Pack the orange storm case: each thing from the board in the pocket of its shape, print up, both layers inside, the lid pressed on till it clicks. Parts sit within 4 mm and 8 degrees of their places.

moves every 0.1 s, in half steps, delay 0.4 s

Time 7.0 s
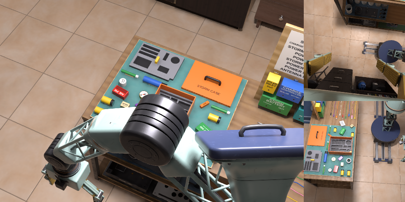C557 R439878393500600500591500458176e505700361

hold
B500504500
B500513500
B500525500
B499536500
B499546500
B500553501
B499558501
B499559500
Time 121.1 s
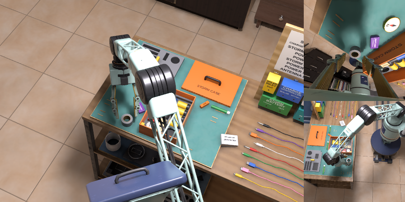C557 R481931514508587451599500516076e510797460

R500528500
R500530500
R500526500
R500516500
hold
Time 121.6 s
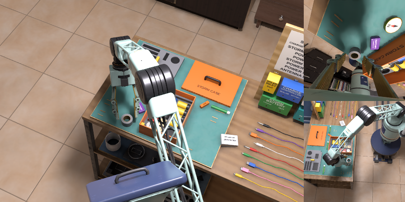C557 R481934514508587451599500516076e509798461

hold
hold
R500500500500500500471
hold
hold
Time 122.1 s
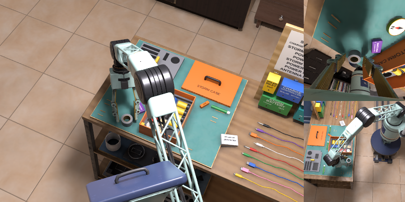C557 R481939513508587451599500516076e509801463

hold
hold
hold
hold
hold
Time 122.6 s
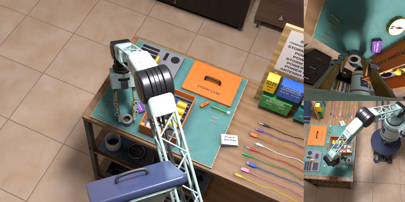C557 R481939513508587451599500516055e509801463

R500488500
R500474500
R504450498502498501500
R514432496500494500500
R528422492500492500500
R540424486498490499500
R559432479497490497500
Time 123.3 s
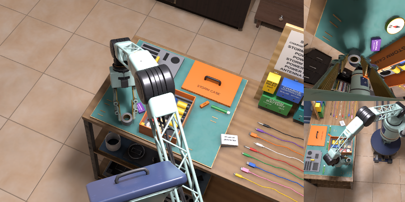C557 R482935513508587451599500516055e509799462

R576446475496488499500
R590462471496488499500
R598474467497488497500
R603488466498488496500
R603500466498486496500
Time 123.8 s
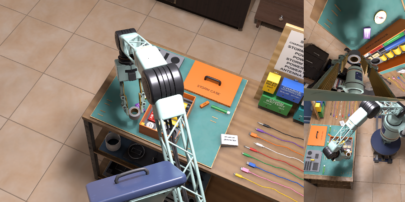C557 R493915509511587453597500525055e515785453

R595512467498488496500
R583518473498490496500
R564522480498492496500
R543522486
R522518492
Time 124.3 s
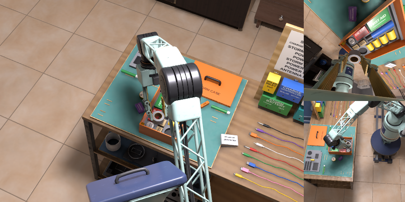C557 R520911500516587453594502535055e528773444

R509514495
R503508500
R502504501
hold
R500502500
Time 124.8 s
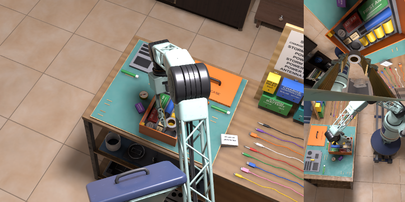C557 R533916496519586453592501539055e535771443

hold
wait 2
R500510500
R500522500
R500540500
R500550500
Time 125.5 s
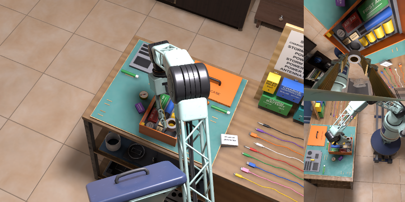C557 R533917496520586453592500539055e534772444

R500552500502498501500
R500544500
R500530500
R500520500
R500514500
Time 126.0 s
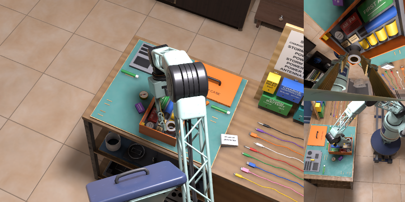C557 R533925496520586453592500539055e534775448

R500510500
R500506500
hold
hold
hold
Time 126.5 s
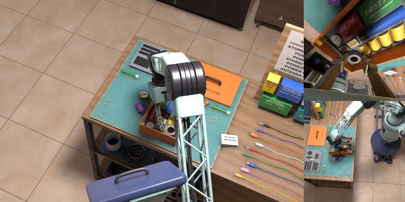C557 R533934496520586454592501540055e533779451

R500500500500500500510
R500500500500500500505
hold
hold
R500494500
R500484500
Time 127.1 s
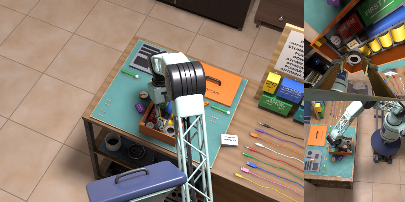C557 R533935496519587454592501540055e533779452

R500466500
R500448500
R500442503
R498450509
R495466527501504498500
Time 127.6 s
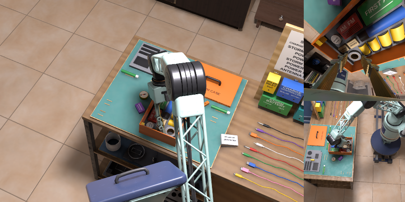C557 R533933496519587454592500540060e533778451

R493478552503508497500
R491486576508512496497
R489494595514518496500
R487498603518522497490
R486506611521524497500
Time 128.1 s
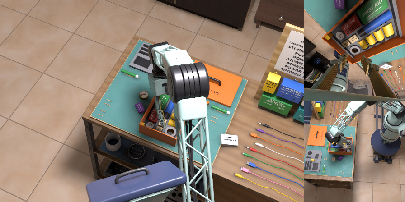C557 R533920499519587455592500539060e534773445

R484508609521524497493
R485510612523524498500
R486512611524526499494
R487510609523526501500
R486514611523524501500
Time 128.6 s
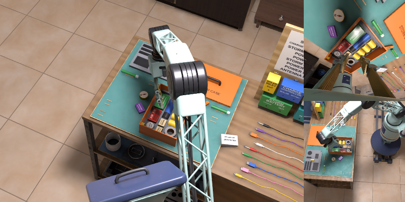C557 R529917524515592463597493521050e535782454

R485518612524526502500
R484518609524526502500
R486518611523526504500
R485522612522526505500
R487526612522526505500
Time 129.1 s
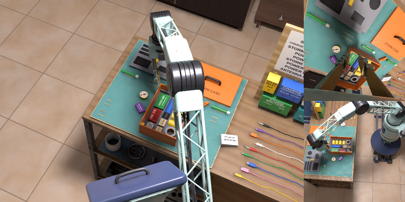C557 R525919554509597476599489496037e535795466

R488528605522524505500
R489530595519520505500
R489530579515514504500
R491532558510508503500
R493526536
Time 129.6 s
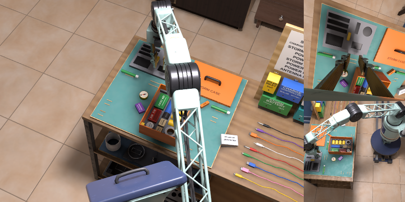C557 R521924584503599490595494470037e535815478

R496518520
R498514509
hold
hold
R499498502503500500500
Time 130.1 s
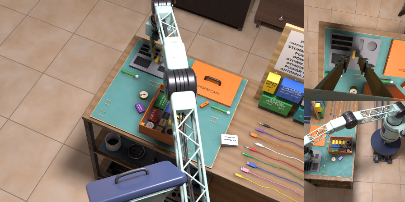C557 R519931602500600498591499459037e535836487

hold
R500500500
hold
R500506500
R499512502
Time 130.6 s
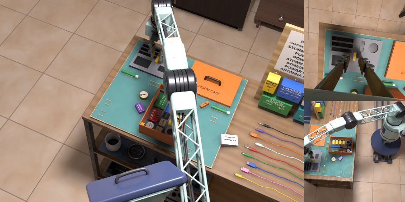C557 R519933603500600500591500459037e535835487

R499520502
R500524500
R500520500
R500514500
hold
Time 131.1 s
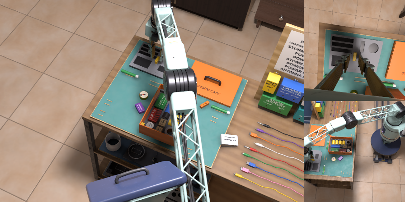C557 R519934603500600500591500459037e535835487

hold
R499500502
R499502502500500500463
hold
hold
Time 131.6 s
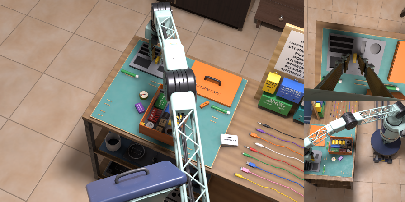C557 R518938603500600500591500459037e535837488

hold
hold
hold
hold
hold
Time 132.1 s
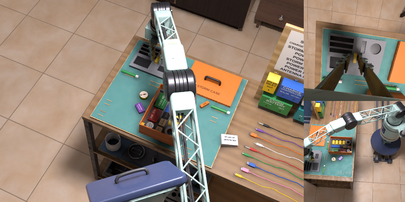C557 R518939604500600500591500459027e535837488

R500488500
R501476498
R501456496500504500500
R502444491500510500500
R505436478500520500500
R505436465500530500500
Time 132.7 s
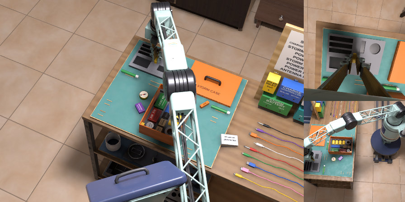C557 R518938604500600500591500459013e535837488

R506440453497534500500
R506448445497534500500
R509454440497536500500
R511458434497536500500
R511468431496536499500
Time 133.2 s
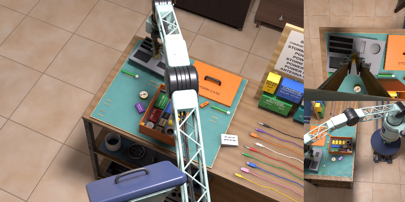C557 R519923599500600501584501445013e536823482

R509474430496536499500
R510478428496536499500
R512480427497534500500
R510484425496534502500
R510486425494536501500
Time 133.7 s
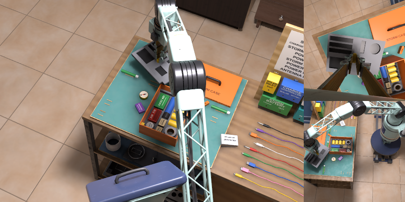C557 R522912582500600502560502420013e538797467

R510492428494536501500
R512494427496536499500
R512496427496536499500
R510498425496536499500
R510500425496534499500
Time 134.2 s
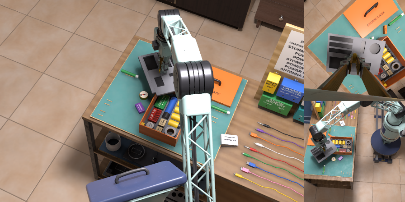C557 R525908562499600502528502404013e540778452

R510504425494534501500
R510506428496536502500
R510510428497536500500
R509512430496530499500
R507516438496522499500
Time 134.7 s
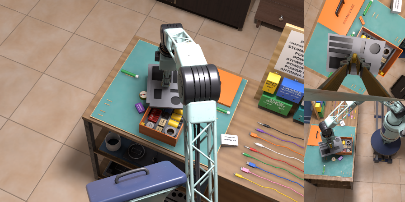C557 R528908541500600502493502400013e542765438

R507520451496514499500
R505520465497506500500
R503518481
R501512493
R500506497
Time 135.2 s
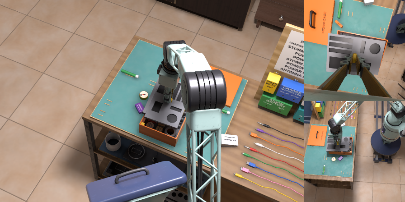C557 R530912522500600502463501407013e543757426

R501502498
R500500500
R500500500
hold
hold
